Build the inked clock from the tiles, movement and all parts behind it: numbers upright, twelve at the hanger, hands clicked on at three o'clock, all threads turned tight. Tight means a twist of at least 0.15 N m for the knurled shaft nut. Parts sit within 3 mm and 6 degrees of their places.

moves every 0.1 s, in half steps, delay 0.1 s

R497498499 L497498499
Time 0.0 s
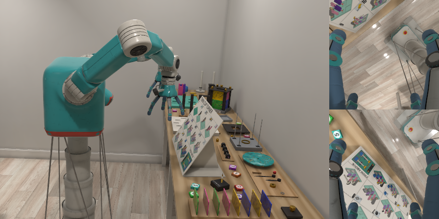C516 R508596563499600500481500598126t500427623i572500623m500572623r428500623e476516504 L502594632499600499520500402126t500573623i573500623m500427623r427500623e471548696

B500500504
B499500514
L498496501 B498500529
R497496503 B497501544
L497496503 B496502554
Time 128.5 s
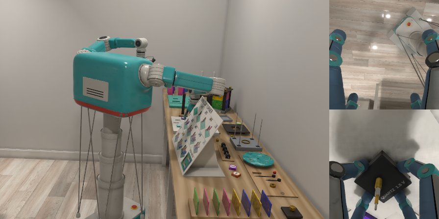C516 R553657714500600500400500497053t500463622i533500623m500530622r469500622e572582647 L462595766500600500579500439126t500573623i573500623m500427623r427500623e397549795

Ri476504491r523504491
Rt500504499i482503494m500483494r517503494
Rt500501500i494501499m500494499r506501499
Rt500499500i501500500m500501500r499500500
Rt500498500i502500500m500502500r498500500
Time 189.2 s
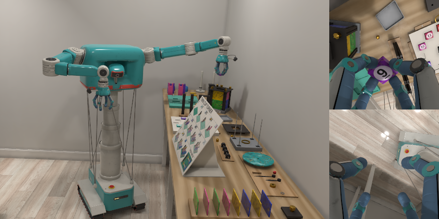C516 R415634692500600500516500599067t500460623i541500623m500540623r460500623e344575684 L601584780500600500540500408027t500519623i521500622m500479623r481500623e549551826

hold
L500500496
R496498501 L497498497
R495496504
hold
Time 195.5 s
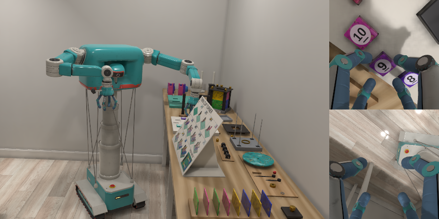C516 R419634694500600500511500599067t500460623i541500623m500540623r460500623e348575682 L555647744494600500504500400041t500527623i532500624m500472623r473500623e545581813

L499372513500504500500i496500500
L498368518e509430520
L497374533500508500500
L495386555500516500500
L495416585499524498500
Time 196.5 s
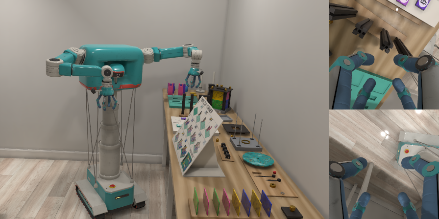C516 R419634694500600500511500599067t500460623i541500623m500540623r460500623e348575682 L555609780496600499469498405042t500527623i528500623m500472623r473500623e547557848

L525534621499536498500
L531542619499536498500
L536546617499536498500
L542548615500536500500
L549548610500536500500
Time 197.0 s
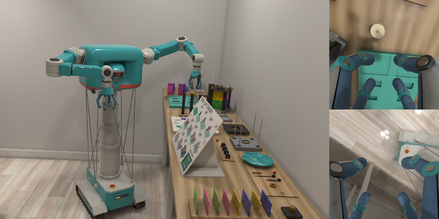C516 R419634694500600500511500599067t500460623i541500623m500540623r460500623e348575682 L563620812498600500439499421042t500527623i528500623m500472623r473500623e536546873

L554548606499536498500
L560548606499538498500
L563546602499538498500
L568546599499536498500
L573546595499534498500
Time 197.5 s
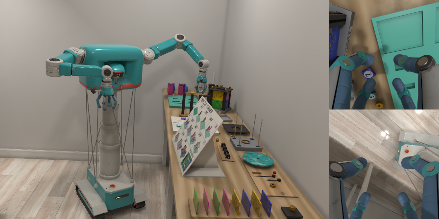C516 R419634694500600500511500599067t500460623i541500623m500540623r460500623e348575682 L579633840499600500416499445042t500527623i528500623m500472623r473500623e530542878

L567540584501532497500
L552530562501524497500
L533516539499516498500
L514506516
hold
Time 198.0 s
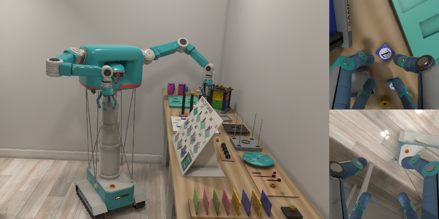C516 R419634694500600500511500599067t500460623i541500623m500540623r460500623e348575682 L593642857500600499406500465042t500527623i528500623m500472623r473500623e535549876

L500496500502500499500
hold
hold
L496516501t500501500i501500500m500499500r499500500
L492536503
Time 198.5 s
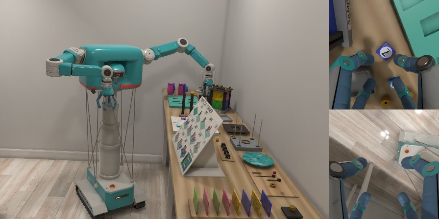C516 R419634694500600500511500599067t500460623i541500623m500540623r460500623e348575682 L593642857500600500406500465042t500527623i528500623m500472623r473500623e535550875

L492548503
L494550502
L498544501498500501500
L498536501
L498532501
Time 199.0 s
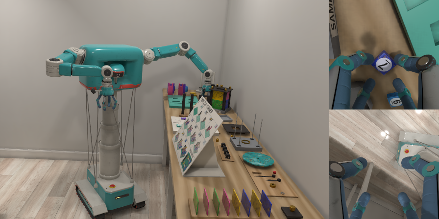C516 R419634694500600500511500599067t500460623i541500623m500540623r460500623e348575682 L592654858500600500406500465043t500528623i529500624m500472623r472500623e538556874

L498528501e510516488
hold
L502502499
hold
hold
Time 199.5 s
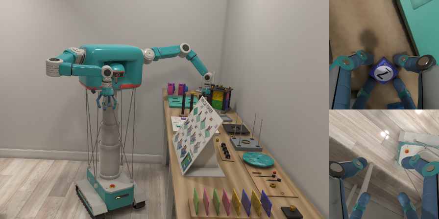C516 R419634694500600500511500599067t500460623i541500623m500540623r460500623e348575682 L592660858500600500406500465043t500528623i529500624m500472623r472500623e540559872

Lt500495500i495500500m500504500r505500500
Li494500500m500505500r506500500
Lt500495500m500505500
Lt500495500i494500500m500505500r506500500
Lt500495500i494500500m500505500r506500500
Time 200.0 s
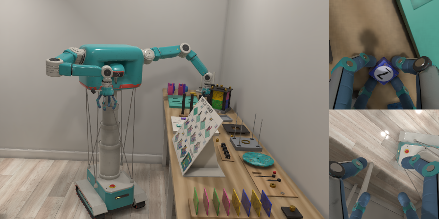C516 R419634694500600500511500599067t500460623i541500623m500540623r460500623e348575682 L592660858500600500406500465034t500523623i524500624m500476623r477500624e540559872

Lt500495500i494500500m500505500r506500500
Lt500498500i498500499m500501500r502500499
Lt500496498i493500496m500506497r507500496
Lt500493496i487500494m500511495r512500494
Lt500490495i484500493m500515493r516500493
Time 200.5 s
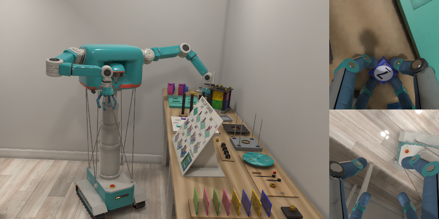C516 R419634694500600500511500599067t500460623i541500623m500540623r460500623e348575682 L592660858500600500406500465029t500520624i521500623m500478623r479500623e540559872

L498492501m500514494
L498468501t500491496
L499438496
L494406485500502500500
L487384471
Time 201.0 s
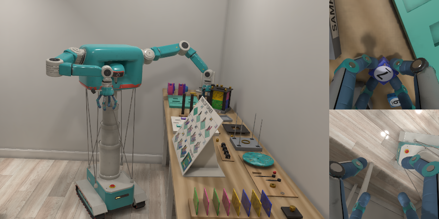C516 R419634694500600500511500599067t500460623i541500623m500540623r460500623e348575682 L591648856500600500406500465027t500519623i520500623m500479623r480500623e536552874

L478380453500504500500
L470388436500504500500
L464396424500506500500
L461406416500506500500
L457422405500506500500
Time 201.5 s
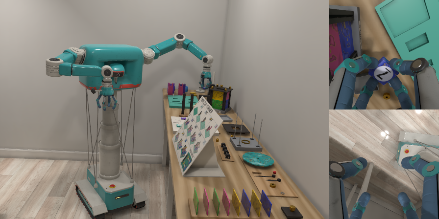C516 R419634694500600500511500599067t500460623i541500623m500540623r460500623e348575682 L583619838500600500405500470027t500519623i520500623m500479623r480500623e529541879

L451438395500508500500
L448456387500508500500
L445466384498508501500
L444476382498508501500
L443482380500508500500
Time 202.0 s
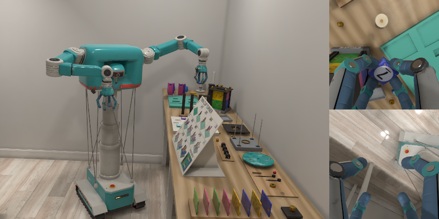C516 R419634694500600500511500599067t500460623i541500623m500540623r460500623e348575682 L569608808500600500403500477027t500519623i520500623m500479623r480500623e536546871

L443488380500508500500e548540421
L443490380500508500500
L444490382500510500500
L444492382498510501500
L444496382498508501500
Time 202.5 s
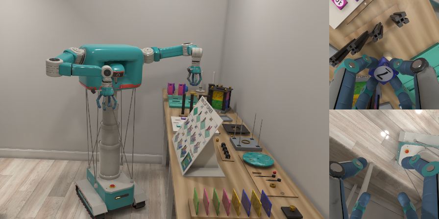C516 R419634694500600500511500599067t500460623i541500623m500540623r460500623e348575682 L555606775500600500401500485027t500519623i520500623m500479623r480500623e547557846

L443506385500508500500
L449538395500508500500
L455570408498506501500
L460592421498506501500
L463600428499506498500
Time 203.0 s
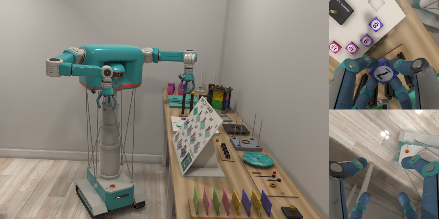C516 R419634694500600500511500599067t500460623i541500623m500540623r460500623e348575682 L543617750499600500400499490027t500519623i520500623m500479623r480500623e548565823

L464602430499506498500
L467600433
L475584450498504501500
L483560470
L491532488
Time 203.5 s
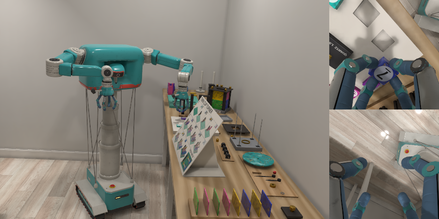C516 R419634694500600500511500599067t500460623i541500623m500540623r460500623e348575682 L535644732499600500400499495027t500519623i520500623m500479623r480500623e541582803

hold
hold
hold
L491510493499500498500
L481526483
L481536483
